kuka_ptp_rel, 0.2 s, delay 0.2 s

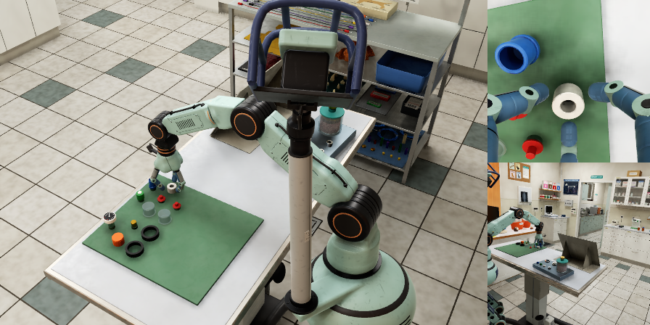R joints -30 47 67 -5 60 133, 531 318 34, 0 -1 -100, -18 -98 1, 46, tips 0 -31 146, 27 15 146, -27 16 146. Torso joints 282. Base. Camera -721 733 1225, 67 -37 -64, -49 -87 0

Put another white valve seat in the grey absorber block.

GRIP(38.2)
SET_thumb({thumb_x 0.0, thumb_y 4.1, thumb_z 0.0})
SET_index({index_x -3.7, index_y -1.9, index_z 0.0})
SET_middle({middle_x 3.3, middle_y -1.9, middle_z 0.0})
